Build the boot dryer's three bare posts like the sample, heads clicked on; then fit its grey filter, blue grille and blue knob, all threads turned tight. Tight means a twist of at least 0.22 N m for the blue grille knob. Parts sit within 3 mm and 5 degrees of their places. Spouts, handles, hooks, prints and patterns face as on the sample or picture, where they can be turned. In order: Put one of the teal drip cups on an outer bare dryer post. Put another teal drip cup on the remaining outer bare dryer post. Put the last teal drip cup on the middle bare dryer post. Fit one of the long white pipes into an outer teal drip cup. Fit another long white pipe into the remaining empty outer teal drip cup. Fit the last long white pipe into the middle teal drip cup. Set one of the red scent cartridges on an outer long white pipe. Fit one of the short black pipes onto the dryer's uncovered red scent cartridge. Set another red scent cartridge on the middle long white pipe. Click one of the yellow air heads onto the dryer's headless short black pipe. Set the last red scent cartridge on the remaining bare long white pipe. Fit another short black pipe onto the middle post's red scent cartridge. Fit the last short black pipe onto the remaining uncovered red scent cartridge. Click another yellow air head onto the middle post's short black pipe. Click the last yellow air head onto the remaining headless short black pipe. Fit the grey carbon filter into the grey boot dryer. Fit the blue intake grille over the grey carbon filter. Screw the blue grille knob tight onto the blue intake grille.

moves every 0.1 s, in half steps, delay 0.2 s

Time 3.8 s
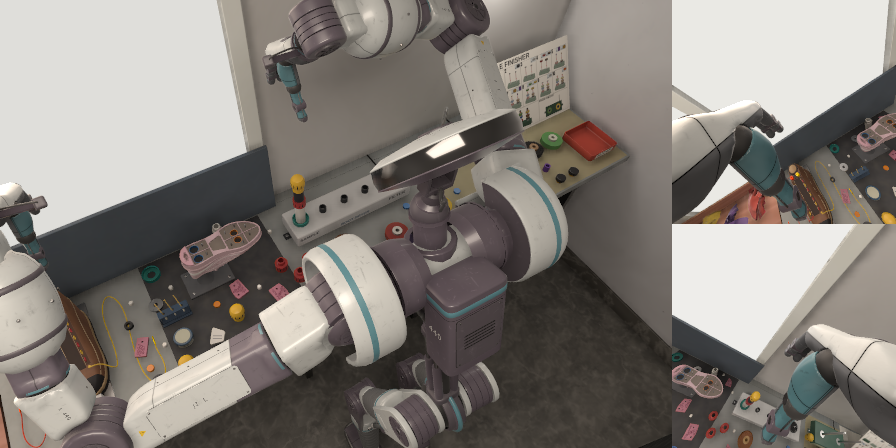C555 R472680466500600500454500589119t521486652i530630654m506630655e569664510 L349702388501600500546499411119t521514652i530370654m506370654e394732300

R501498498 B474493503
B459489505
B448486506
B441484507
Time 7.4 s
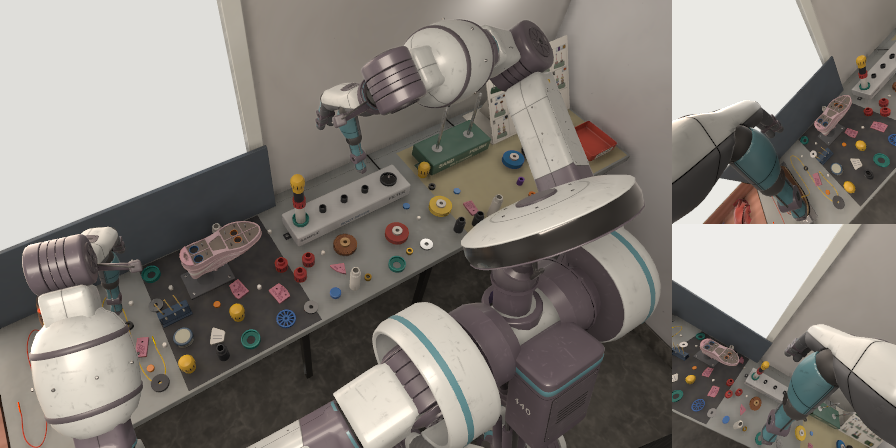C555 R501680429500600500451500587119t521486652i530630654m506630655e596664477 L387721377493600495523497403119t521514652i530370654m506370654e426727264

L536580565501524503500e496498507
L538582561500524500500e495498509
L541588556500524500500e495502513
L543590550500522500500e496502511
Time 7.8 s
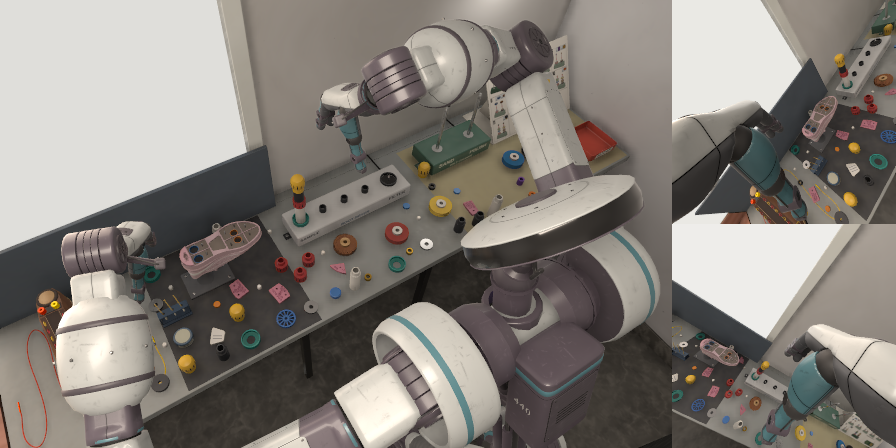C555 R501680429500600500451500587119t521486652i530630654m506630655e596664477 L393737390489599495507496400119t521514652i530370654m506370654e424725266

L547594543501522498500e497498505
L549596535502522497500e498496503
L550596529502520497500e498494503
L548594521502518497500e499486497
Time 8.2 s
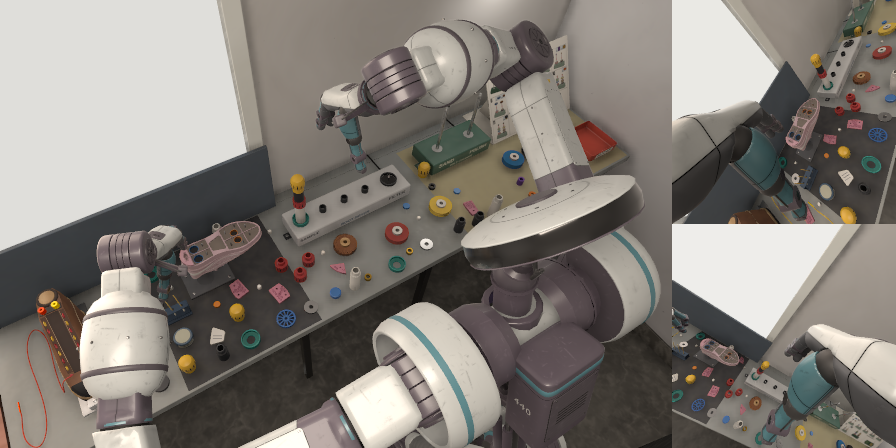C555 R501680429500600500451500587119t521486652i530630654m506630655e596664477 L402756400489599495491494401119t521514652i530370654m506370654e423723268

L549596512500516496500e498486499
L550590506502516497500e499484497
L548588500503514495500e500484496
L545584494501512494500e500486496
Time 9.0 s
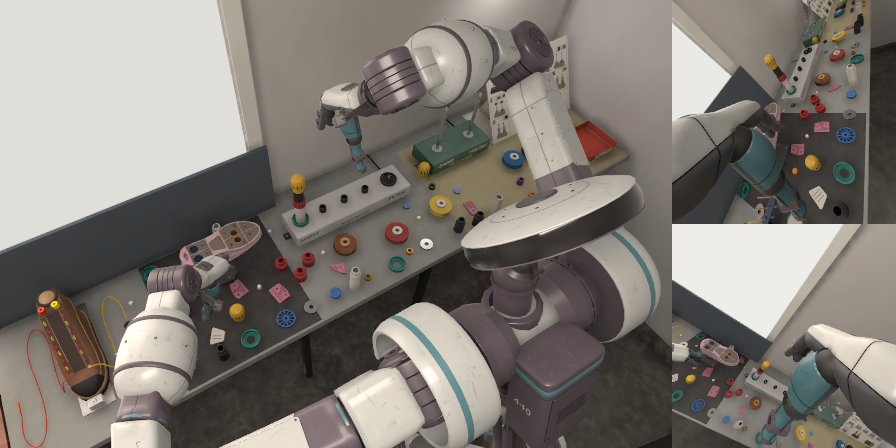C555 R501680429500600500451500587119t521486652i530630654m506630655e596664477 L422793402494600498469497405119t521514652i530370654m506370654e423719268

L534558478500506496500
L531550479500504496500e501490494
L528544479500504496500e500490500
L522534482502504497500
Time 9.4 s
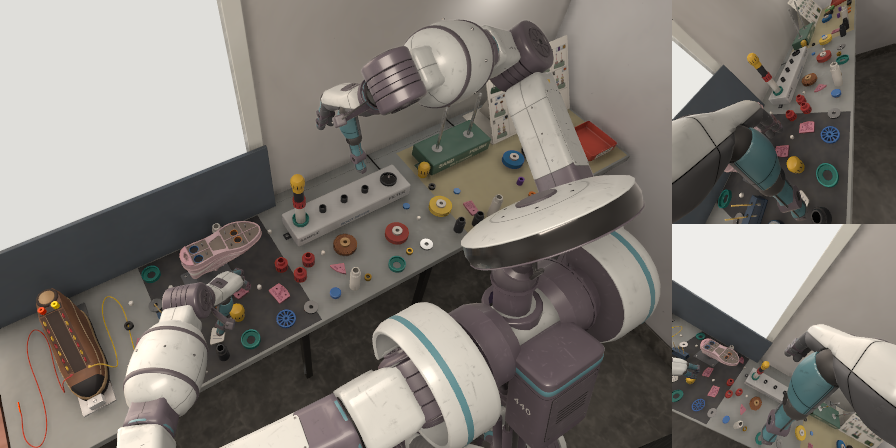C555 R501680429500600500451500587119t521486652i530630654m506630655e596664477 L430805398497600499465498406119t521514652i530370654m506370654e423718267

L521532484
L515526486
L511520488501500498500
L508512491
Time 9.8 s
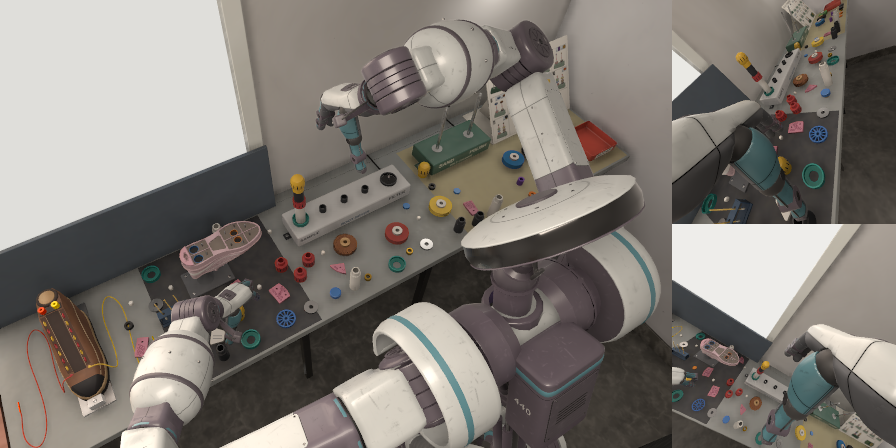C555 R501680429500600500451500587119t521486652i530630654m506630655e596664477 L434813394499600500463500407119t521514652i530370654m506370654e423717266

L505506496
hold
hold
hold
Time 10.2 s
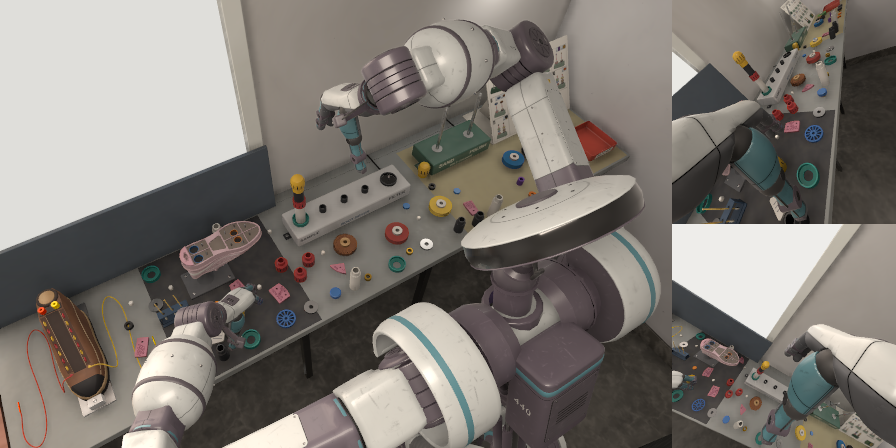C555 R501680429500600500451500587119t521486652i530630654m506630655e596664477 L436815393500600500463500407119t521514652i530370654m506370654e424716266

hold
R500502500
R500506504498498499500
R499512509498496499500
R498518515496494500500
R499524518496492500500
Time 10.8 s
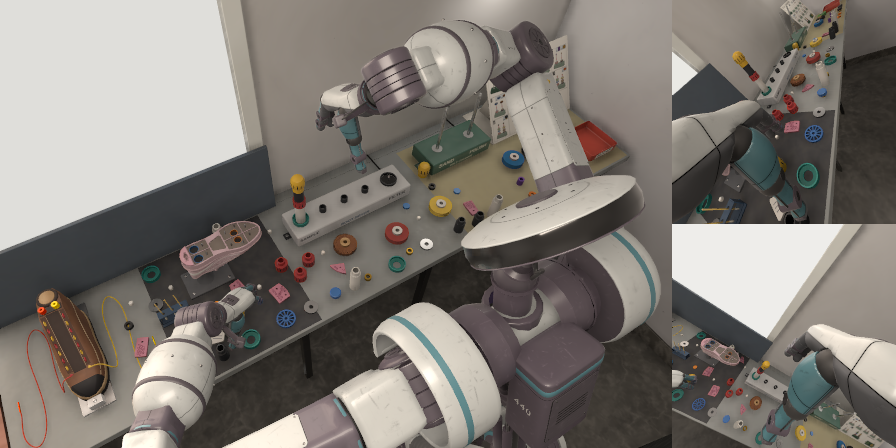C555 R501681430501600499450501586119t521486652i530630654m506630655e596664477 L436815393500600500463500407119t521514652i530370654m506370654e424716266

R500530523494490499500
R501536526494488499500
R500544528492486498500
R503550532492486498500
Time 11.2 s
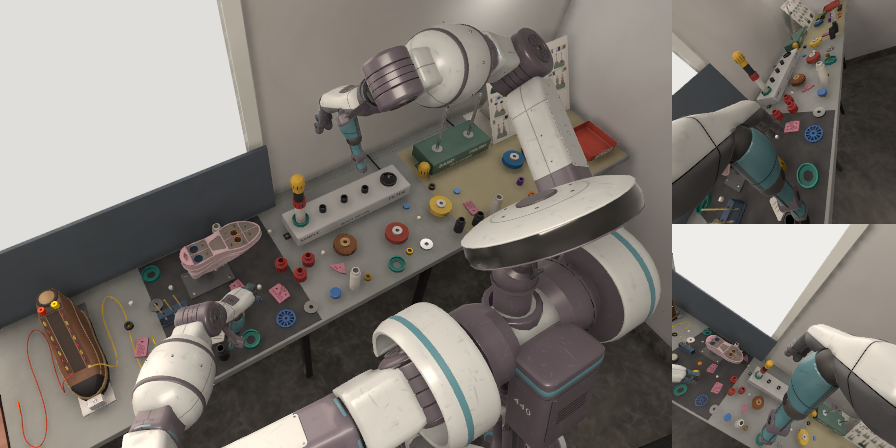C555 R501686434502600496445504583119t521486652i530630654m506630655e599670480 L436815393500600500463500407119t521514652i530370654m506370654e424716266

R502554533491484499500
R504560537491482499500
R506566538491480499500
R509574540493480500500
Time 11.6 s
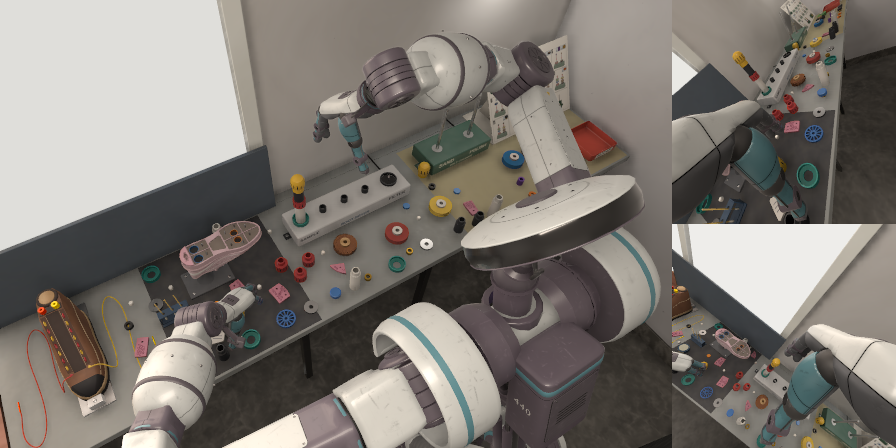C555 R501697440504599490436510576119t521486652i530630654m506630655e604681484 L436815393500600500463500407119t521514652i530370654m506370654e424716266

R510578538493480500500
R513582538492480502500
R515588539492478502500
R519592539494478503500
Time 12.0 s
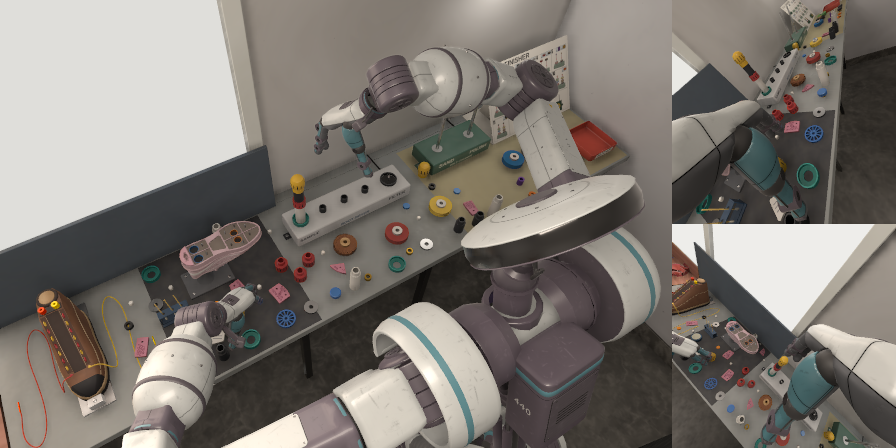C555 R503712448506599486425514565119t521486652i530630654m506630655e613696488 L436815393500600500463500407119t521514652i530370654m506370654e424716266

R523596536495478504500e561590498
R528598532497478505500e564590493
R530602529498478503500
R533602526498478503500
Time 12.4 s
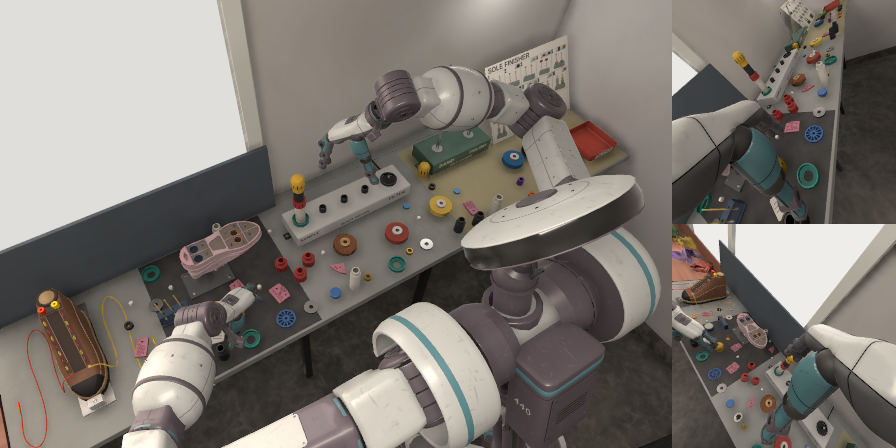C555 R507731455506598482415515551119t521486652i530630654m506630655e625714489 L436815393500600500463500407119t521514652i530370654m506370654e424716266

R535604523500480504500
R539604520500480507500e574572476
R541602517501480505500e574570471
R546600513501480505500e574562469
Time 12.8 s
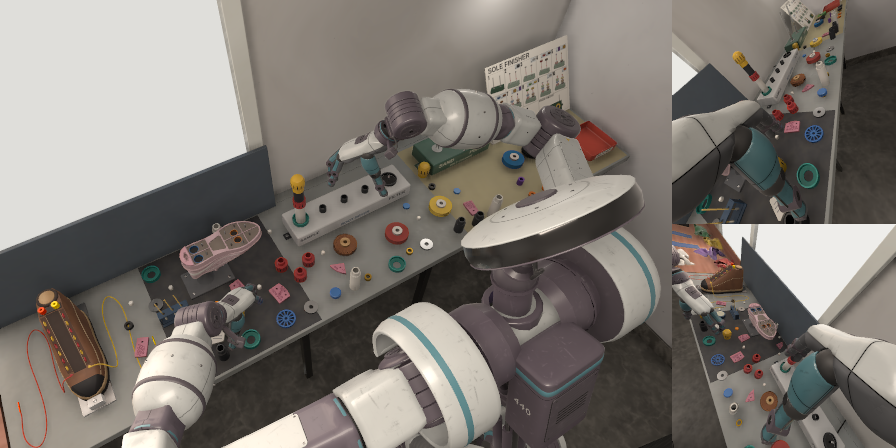C555 R514752460506598483408512537119t521486652i530630654m506630655e640730486 L436815393500600500463500407119t521514652i530370654m506370654e424716266

R546594508504482505500e573552466
R548596505504482505500e571548465
R547588502506482506500e569540464
R548588500506482506500e568534463
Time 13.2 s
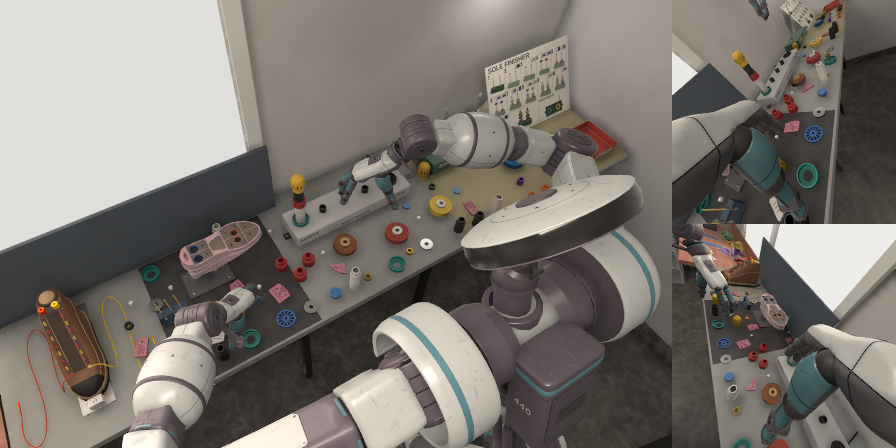C555 R524773463505599486403508524119t521486652i530630654m506630655e655743480 L436815393500600500463500407119t521514652i530370654m506370654e424716266

R549580496505484503500e563528463
R550574494505486503500e560522463
R548570493507486504500e558518464
R546566492508486502500e551514467
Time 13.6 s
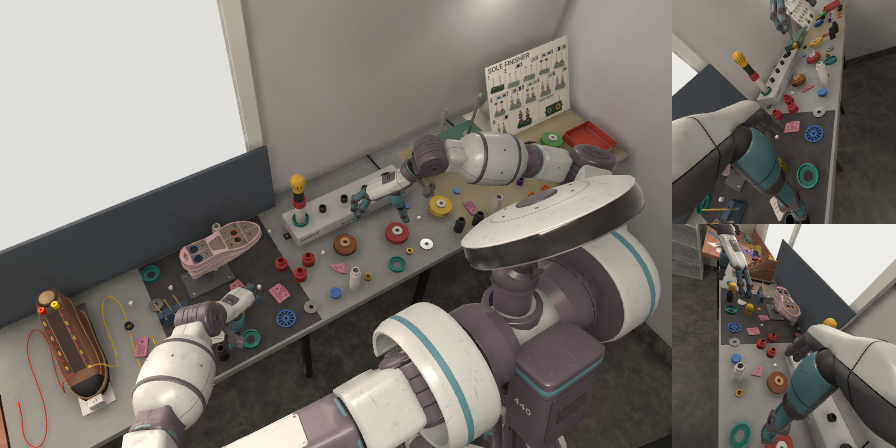C555 R533790462503599490401504512119t521486652i530630654m506630655e669750472 L436815393500600500463500407119t521514652i530370654m506370654e424716266

R542556492506488501500e545510470
R538550490506488501500e541508473
R536546490505490503500e536504474
R531538490503492502500e534502478
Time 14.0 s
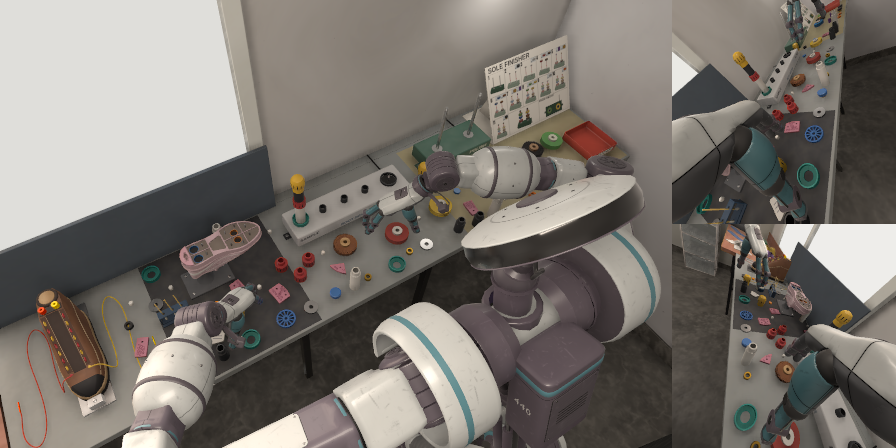C555 R543803461501600495400502503119t521486652i530630654m506630655e680753465 L436815393500600500463500407119t521514652i530370654m506370654e424716266

R527532493504492500500e527502481
R523526492504492500500
R517520494
R512514495502498501500
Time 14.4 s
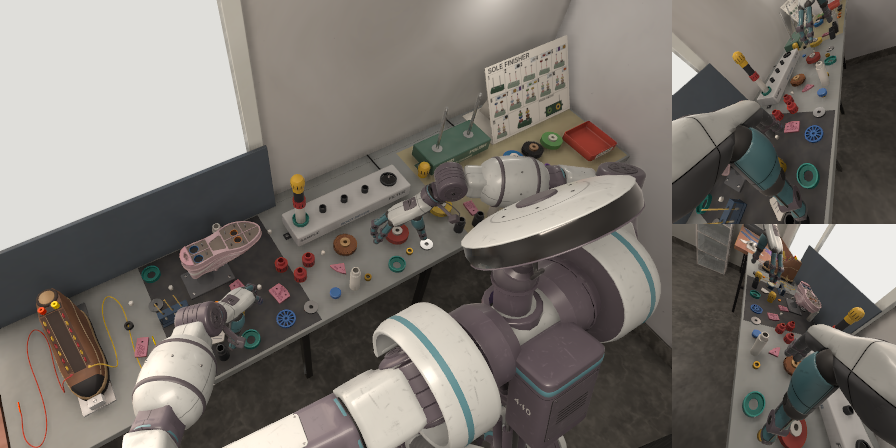C555 R549811459500600499400500496119t521486652i530630654m506630655e687754460 L436815393500600500463500407119t521514652i530370654m506370654e424716266

R509510496
R504504498500498500500
hold
hold
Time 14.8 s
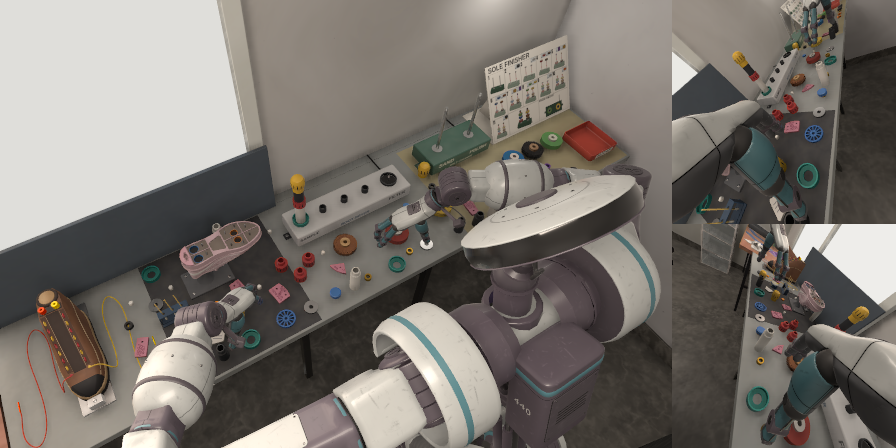C555 R551814458500600500400500494119t521486652i530630654m506630655e690754458 L436815393500600500463500407119t521514652i530370654m506370654e424716266

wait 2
Li501500500
Li502500500m501500500
Li503500500m502500500
Lm503500500
hold
